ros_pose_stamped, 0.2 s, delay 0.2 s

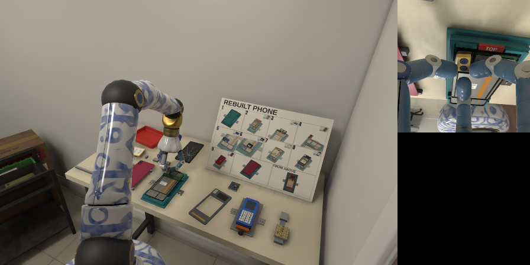R 518 67 852, -27 3 -96, -50 -86 12, 12, tips 0 -16 133, 13 8 133, -8 5 130. Base. Camera -183 -260 1479, 83 24 -51, 29 -96 2
pose: {position: {x: 0.5177, y: 0.0670, z: 0.8521}, orientation: {x: 0.954, y: -0.267, z: -0.135, w: 0.023}}
gripper: {position: 0.0118}
thumb: {thumb_x: 0.0000, thumb_y: -0.0163, thumb_z: 0.1327}
index: {index_x: 0.0133, index_y: 0.0080, index_z: 0.1333}
middle: {middle_x: -0.0084, middle_y: 0.0051, middle_z: 0.1298}
base: {forward: 0.0000, left: 0.0000, turn_left: 0.000}

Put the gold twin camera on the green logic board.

pose: {position: {x: 0.5162, y: 0.0681, z: 0.8503}, orientation: {x: 0.944, y: -0.299, z: -0.136, w: 0.018}}
gripper: {position: 0.0000}
thumb: {thumb_x: 0.0000, thumb_y: -0.0125, thumb_z: 0.1304}
index: {index_x: 0.0100, index_y: 0.0033, index_z: 0.1302}
middle: {middle_x: -0.0090, middle_y: 0.0050, middle_z: 0.1299}
